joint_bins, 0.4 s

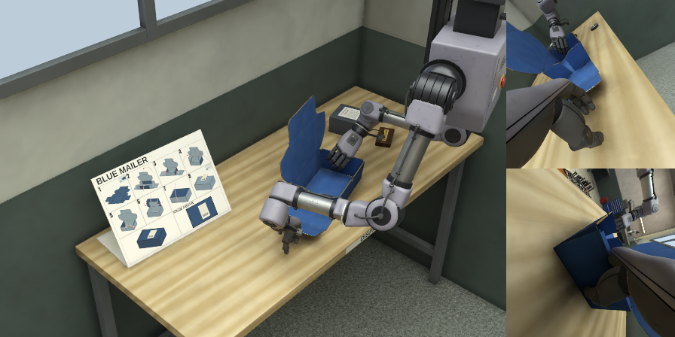R joints -6 -3 100 41 -75 -110, 416 -131 29, 48 9 -87, -11 99 4, 4, tips 15 44 122, 22 64 124, 5 63 124, -12 63 121, -32 65 109. L joints 3 26 86 62 -89 -90, 382 343 24, 1 2 -100, -4 100 2, 42, tips 15 -18 125, 23 -75 125, 5 -75 125, -13 -76 121, -34 -77 110. Torso joints 595. Base. Camera -286 1792 1451, 39 -71 -58, -88 -48 -1

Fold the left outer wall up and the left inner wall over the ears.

128 128 128 128 128 128 0 128 128 128 128 128 128 128 128 128 128 128 128 128 128 128 128 133 126 165 128 126 112 128 128 128 128 128 128 128 127 128 128 128 128 128 128 128 128 128 128 128
